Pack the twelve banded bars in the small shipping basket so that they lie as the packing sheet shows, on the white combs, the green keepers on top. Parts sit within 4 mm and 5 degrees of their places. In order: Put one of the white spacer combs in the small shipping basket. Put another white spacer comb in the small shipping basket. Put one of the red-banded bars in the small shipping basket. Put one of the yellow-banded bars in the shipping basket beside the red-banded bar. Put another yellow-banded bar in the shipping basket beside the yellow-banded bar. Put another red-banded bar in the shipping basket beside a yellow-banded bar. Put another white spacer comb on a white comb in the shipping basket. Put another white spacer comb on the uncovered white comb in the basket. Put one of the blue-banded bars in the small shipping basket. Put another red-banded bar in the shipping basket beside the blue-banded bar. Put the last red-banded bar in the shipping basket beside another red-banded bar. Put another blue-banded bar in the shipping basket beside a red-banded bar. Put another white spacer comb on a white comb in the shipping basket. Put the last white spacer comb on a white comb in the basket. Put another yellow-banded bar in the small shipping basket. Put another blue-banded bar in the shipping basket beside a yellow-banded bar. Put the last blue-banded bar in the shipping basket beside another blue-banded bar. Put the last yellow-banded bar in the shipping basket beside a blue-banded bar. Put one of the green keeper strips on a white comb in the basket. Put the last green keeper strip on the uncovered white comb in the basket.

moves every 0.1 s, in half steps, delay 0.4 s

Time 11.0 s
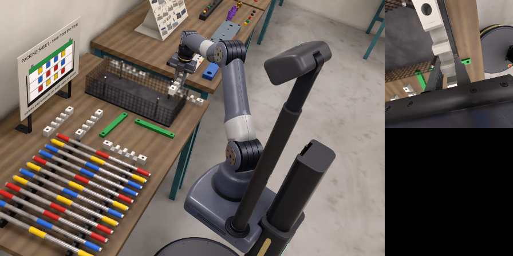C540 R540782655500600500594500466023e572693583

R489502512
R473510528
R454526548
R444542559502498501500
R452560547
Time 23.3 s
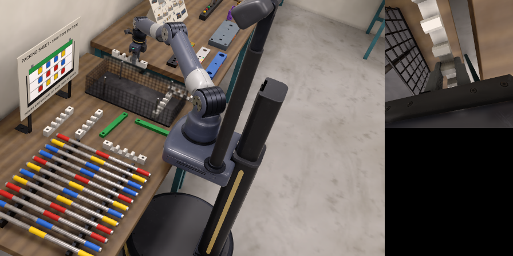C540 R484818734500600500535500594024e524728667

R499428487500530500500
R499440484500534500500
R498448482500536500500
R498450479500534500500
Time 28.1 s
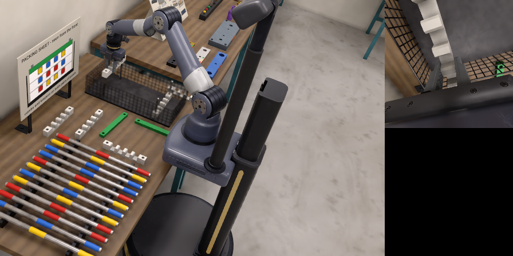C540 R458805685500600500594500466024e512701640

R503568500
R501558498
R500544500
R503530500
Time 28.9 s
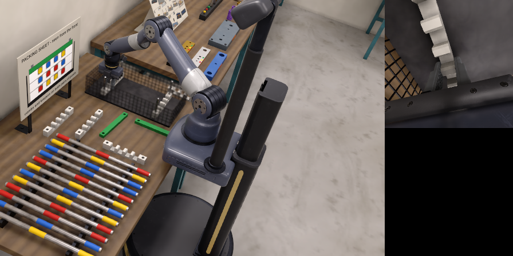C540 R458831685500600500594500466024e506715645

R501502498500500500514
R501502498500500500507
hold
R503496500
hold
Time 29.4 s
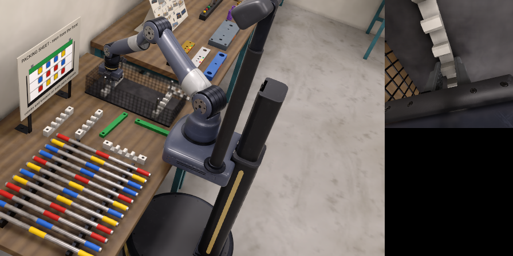C540 R458833685500600500594500466024e505716646

hold
hold
R501480498
R501456498
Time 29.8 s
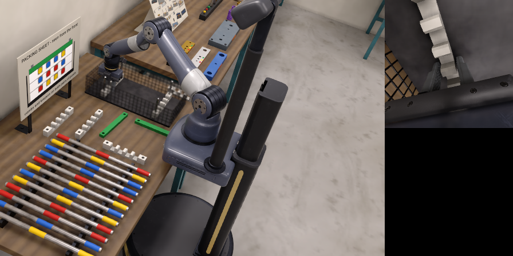C540 R458833685500600500594500466031e505717646

R501426498500498500500
R501402496500494500500
R502390487500486500500
R504392481500478500500
R504394471500470500500
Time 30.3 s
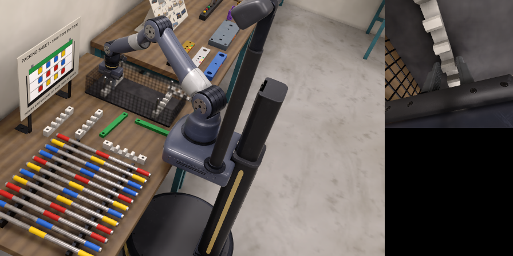C540 R459829685500600500594500466031e506714645

R505402457498466499500
R507412441498462499500
R509424428500462500500
R511444415500462500500
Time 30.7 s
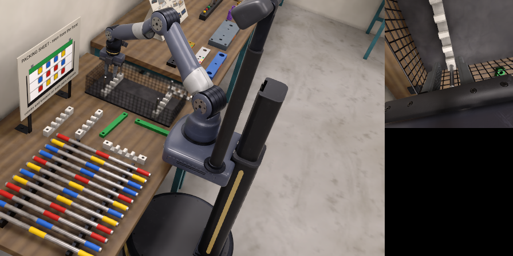C540 R459807683500600501597500475031e512700639

R512462403500462500500
R512482396498464499500
R512496396498464499500
R513504394500462500500
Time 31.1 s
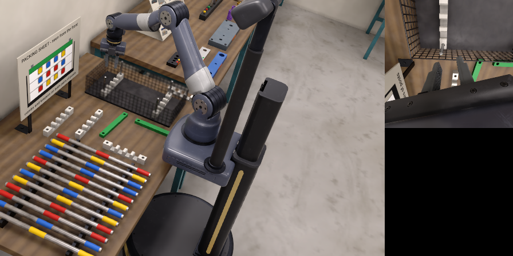C540 R460788671500600500600500502031e519687628

R513508394499462502500
R513512394497464500500
R512514396498464499500
R512516396500462500500
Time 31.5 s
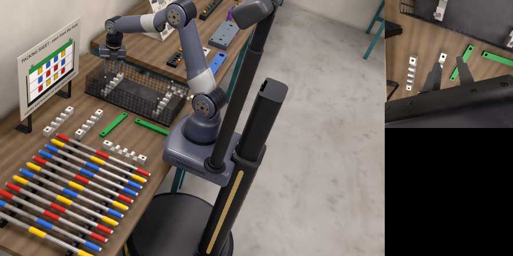C540 R462783650500600500595500530031e524679616

R512518396500462500500
R514520397498464499500
R514522397498464499500
R513524399499462502500
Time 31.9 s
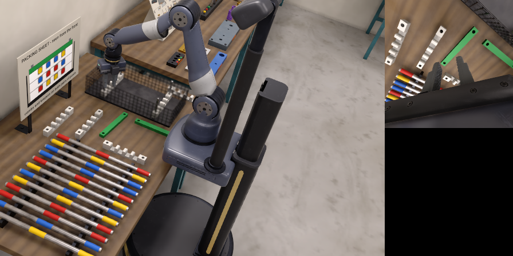C540 R465786627500600500583500556031e527675606

R512524396499462502500
R512526396498464499500
R511526398498468499500
R512526403497476500500
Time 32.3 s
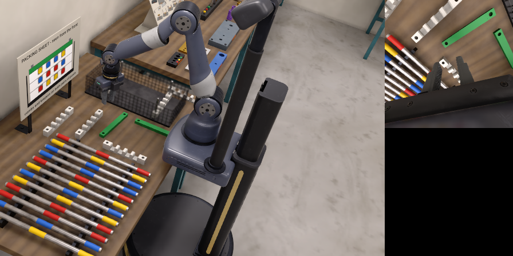C540 R467790604500600501564499577031e527673597

R512524413497486500500
R509518438500494500500
R505510462500498500500
R502504484
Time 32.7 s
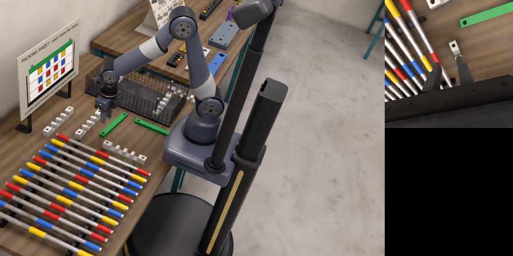C540 R469796582500600501541499591031e525675587

hold
hold
R503498502
R503500502
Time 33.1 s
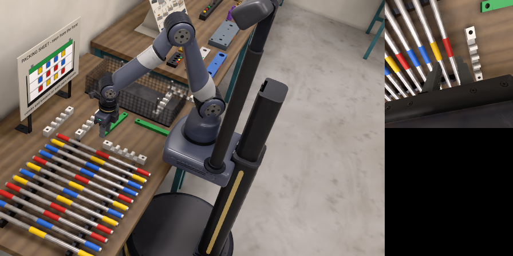C540 R471800567500600501535499594031e523677580

R503514502
R502532504
R502558504
R502580504499498502500
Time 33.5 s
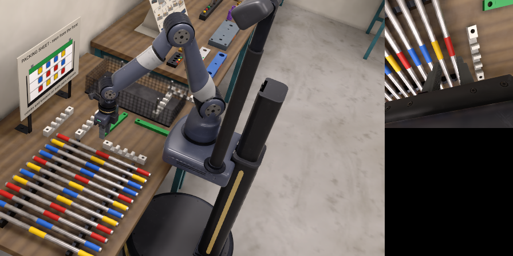C540 R471800567500600500535499594031e523677580

R502584504
R502574501
R502560501
R502548501
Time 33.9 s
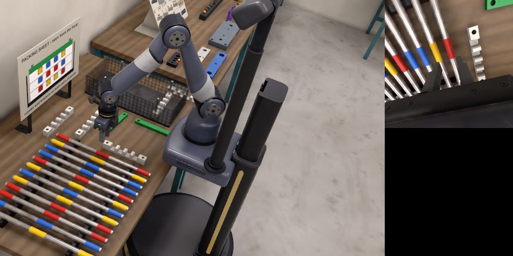C540 R471807567500600500535499594031e518680579

R502536501
R502526501
R502512501
hold
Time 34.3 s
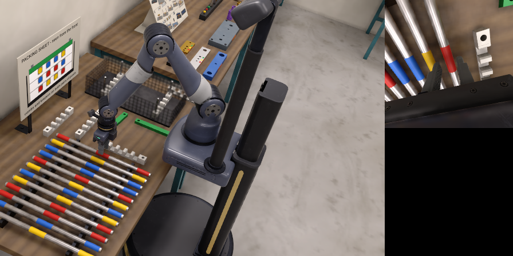C540 R471824567500600500534500594031e506689576

hold
hold
hold
R503498502
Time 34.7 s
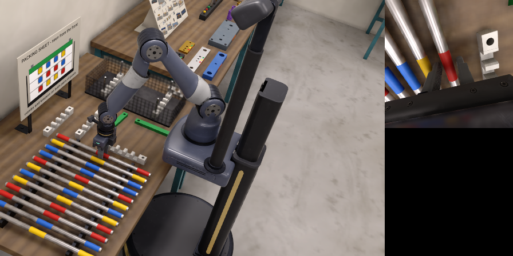C540 R471830567500600500534500594031e502694575

R502498504
hold
hold
hold
R502498501500500500469
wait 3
R503500502
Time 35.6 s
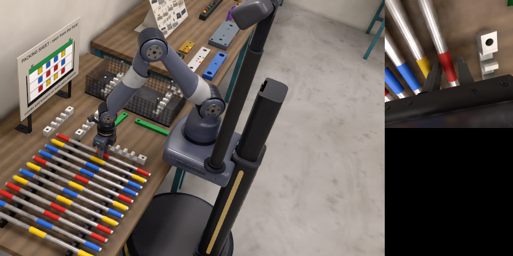C540 R471830567500600500534500594031e502694576

hold
R503490502
R503472502
R502446501
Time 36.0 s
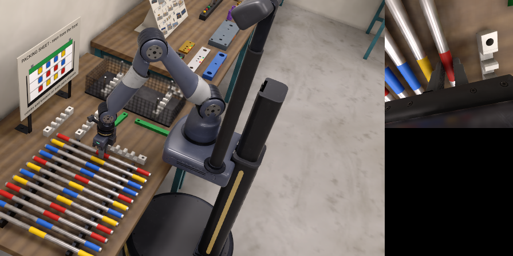C540 R471830567500600500534500594019e503694576

R500420500
R500414500
R500436500
R502466501
R502484501
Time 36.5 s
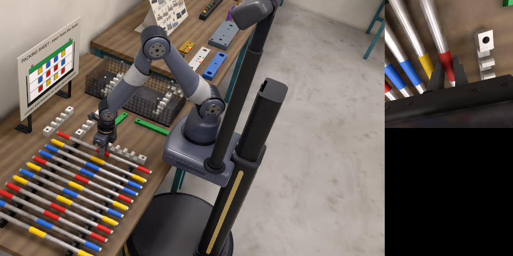C540 R471825567500600500534500594019e506690576

hold
hold
R502474501
R502450504
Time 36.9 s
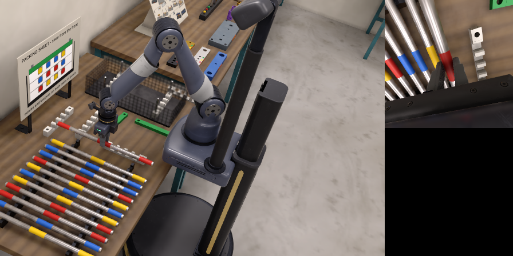C540 R471813567500600500534500594019e514682578

R505418513
R508400527
R513398548
R518410569
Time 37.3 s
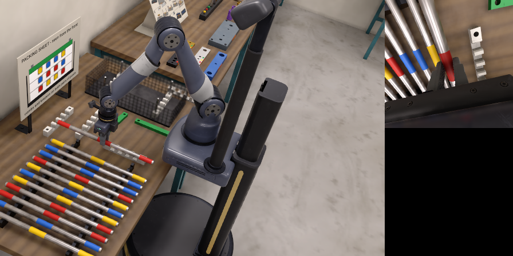C540 R471810567500600500534500594019e515682579

R522430587
R525450600
R526470609
R529482611
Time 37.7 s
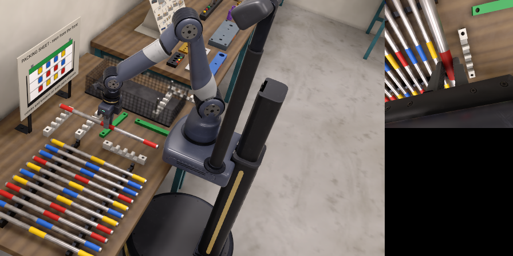C540 R473791575500600500534500594019e529673584

R534490612
R539494611
R545494607
R548494605
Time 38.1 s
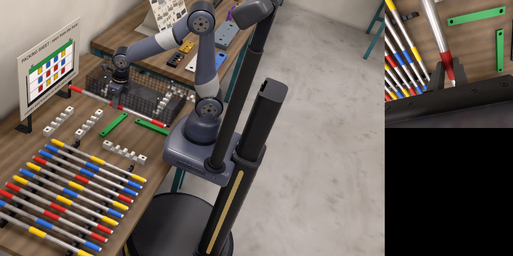C540 R478782596500600500534500594019e540668592

R552494603
R555496602
R558496602
R561496601
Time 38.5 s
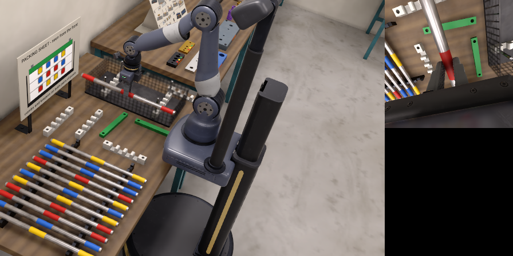C540 R487782619500600499534501594019e545667599

R562494600
R561494597
R559494590
R554496580
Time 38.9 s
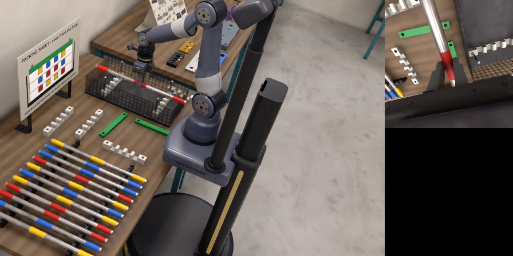C540 R499782641500600499534501594019e549667604

R541496560
R525496537
R512494518
hold
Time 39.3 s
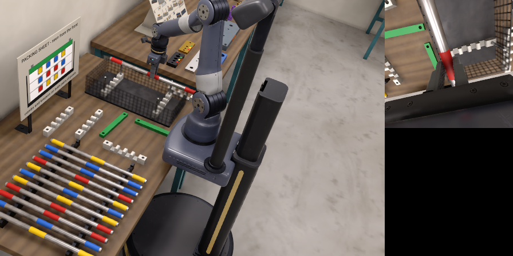C540 R510782658500600499534501594019e551667611

hold
hold
hold
hold
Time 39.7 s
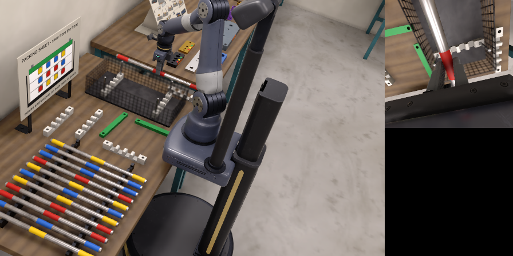C540 R516782667500600499534500594019e552668615

R501494498
hold
R501494498
R501494498
hold
R498494499
R483498500
R460504501
R431514505
R409528507
R408546506
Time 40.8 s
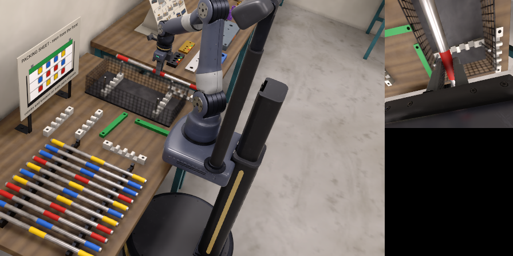C540 R515782667500600500534500594019e552668616

R422562504
R450568502
R477570501
R496566499
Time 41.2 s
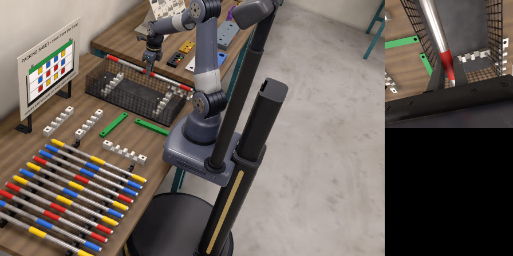C540 R502787668501600500534500594019e543672621

R503564500
R504566498
R504570498
R503564500
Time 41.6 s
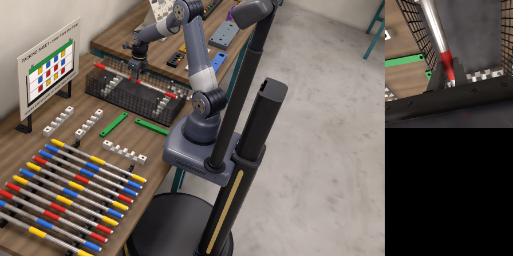C540 R489803669500600500534500594019e530681630

R503556500
R503542500
R503526500
R503508500
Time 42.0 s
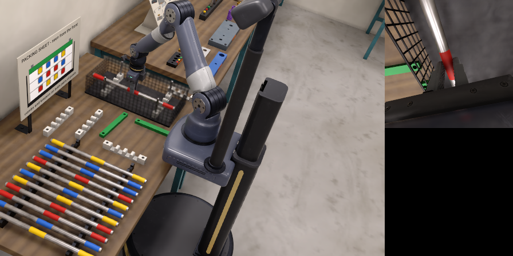C540 R489819669500600500534500594019e522690637

R503504500502500501500
hold
hold
R503510500500500500515
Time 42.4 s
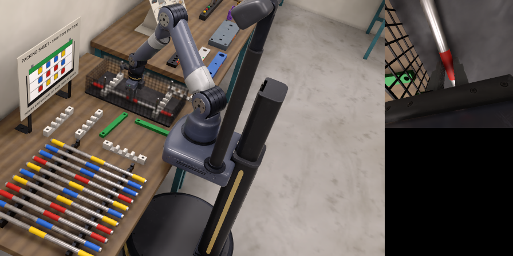C540 R489829669500600499534500594019e518697641

R503510500500500500508
hold
R501500498
hold
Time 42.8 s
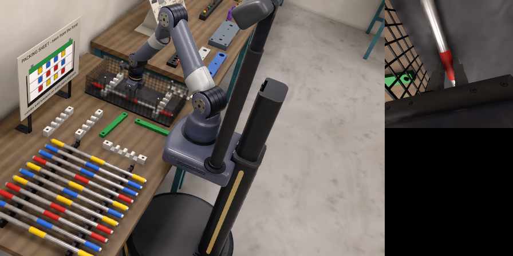C540 R489829669500600500534500594019e518697641

hold
hold
R503480500
R501456498
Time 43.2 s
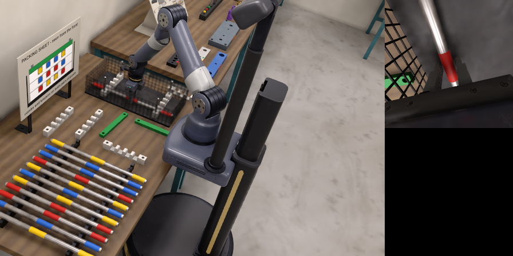C540 R489831669500600500534500594027e518698642

R500426497
R500404493
R499392487
R498390479
R494396467
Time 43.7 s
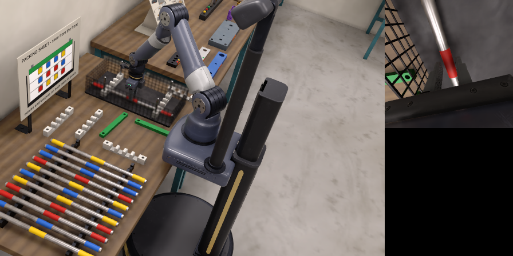C540 R489826669500600500534500594027e519694640

R492402453
R489414436
R486430419
R482454404
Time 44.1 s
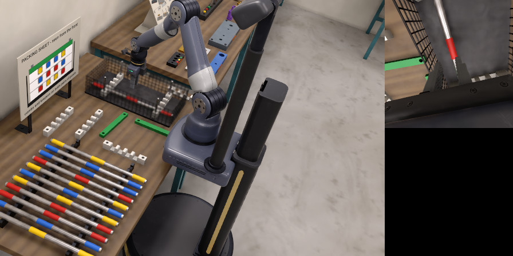C540 R489804666500600500534500594027e529681629

R480476396
R480494393
R480504393
R479510390
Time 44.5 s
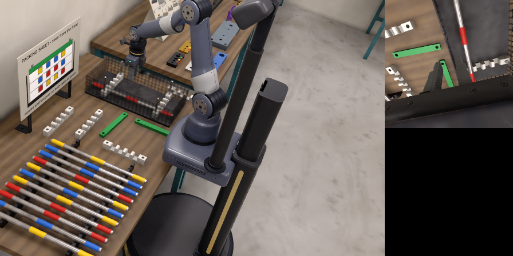C540 R486786653500600501534499594027e538672615

R479514390
R478518392497500500500
R480522393
R480524393
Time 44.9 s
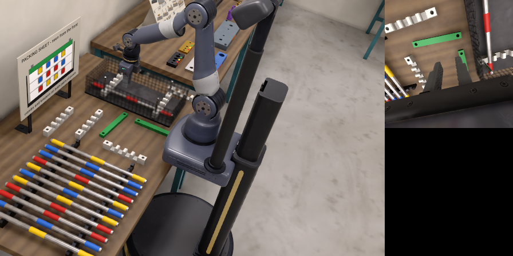C540 R482783630500600501534499594027e540669604

R480526393
R479526395
R479528395
R480530396
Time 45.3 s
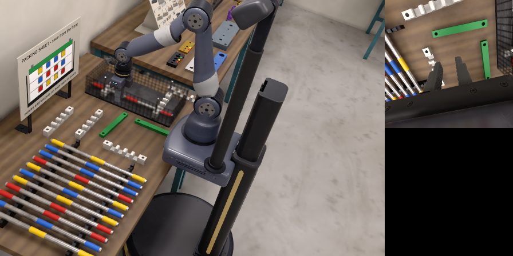C540 R478787607500600501534499594027e537669597

R480532396
R480530403
R483526412
R489520436
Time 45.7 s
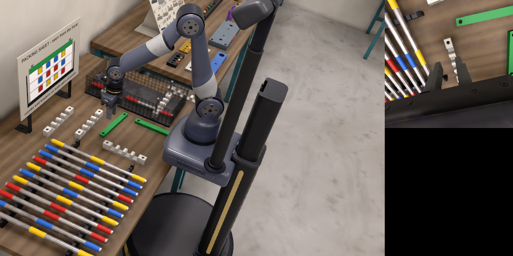C540 R473792584500600501534499594027e530672589

R493514461
R497506483
hold
hold
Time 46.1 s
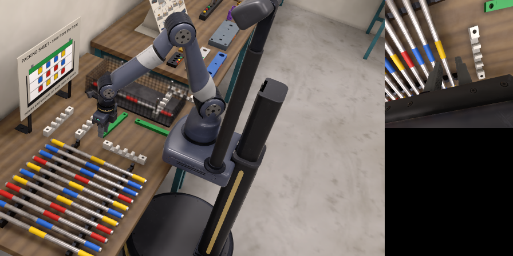C540 R469798563500600501534499594027e523677579

hold
hold
hold
R502498504
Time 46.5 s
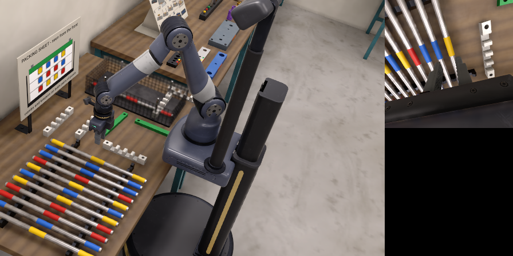C540 R468800558500600500534500594027e521678576

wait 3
R502514501500500500504
R502534501
R502562501
R502580501
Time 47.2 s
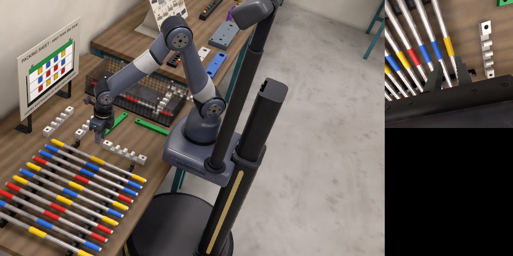C540 R468800558500600500534500594027e521678576

R502584501
R500572503500500500500
R502560504
R503548502
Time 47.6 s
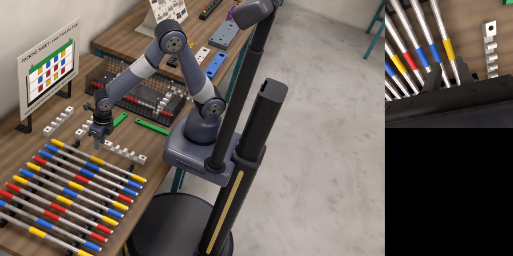C540 R468810558500600500534500594031e516682574

R502536501
R502526501
R502512501
hold
